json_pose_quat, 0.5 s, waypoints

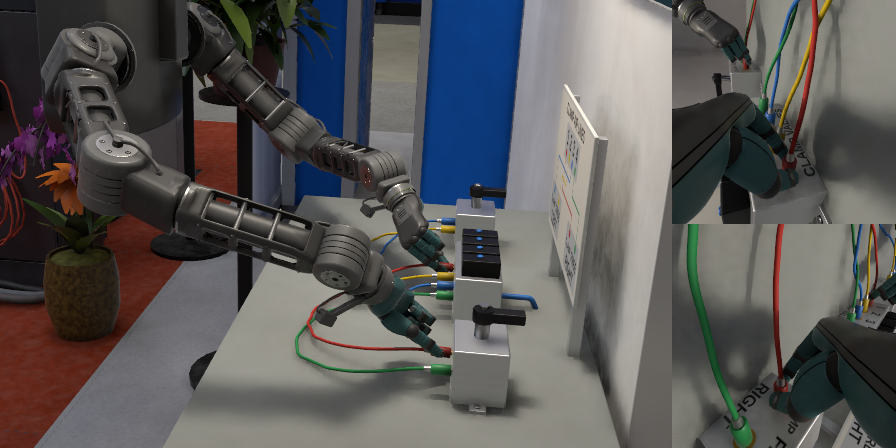R 692 -412 895, 83 -7 -56, -19 90 -39, 2, tips 17 36 123, 16 59 125, 7 45 62, -10 43 55. L 658 -65 896, 75 5 -66, -4 100 3, 2, tips 16 -35 124, 17 -59 125, 7 -45 62, -10 -44 55. Base. Camera 817 -1643 1518, -21 92 -33, 97 24 3
{"right": {"position": [0.692, -0.412, 0.895], "rotation": [0.451, -0.177, 0.865, -0.134], "gripper": 0.002, "thumb": [0.017, 0.036, 0.123], "index": [0.016, 0.059, 0.125], "middle": [0.007, 0.045, 0.062], "ring": [-0.010, 0.043, 0.055]}, "left": {"position": [0.658, -0.065, 0.896], "rotation": [0.414, -0.012, 0.910, 0.024], "gripper": 0.002, "thumb": [0.016, -0.035, 0.124], "index": [0.017, -0.059, 0.125], "middle": [0.007, -0.045, 0.062], "ring": [-0.010, -0.044, 0.055]}, "base": [0.000, 0.000, 0.000]}

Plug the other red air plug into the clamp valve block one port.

{"right": {"position": [0.699, -0.413, 0.897], "rotation": [0.458, -0.173, 0.861, -0.136], "gripper": 0.000, "thumb": [0.019, 0.065, 0.110], "index": [0.022, 0.029, 0.110], "ring": [-0.010, 0.043, 0.056]}, "left": {"position": [0.663, -0.065, 0.897], "rotation": [0.420, -0.014, 0.907, 0.026], "gripper": 0.000, "thumb": [0.019, -0.065, 0.111], "index": [0.021, -0.029, 0.110], "middle": [0.007, -0.045, 0.063], "ring": [-0.010, -0.044, 0.056]}}
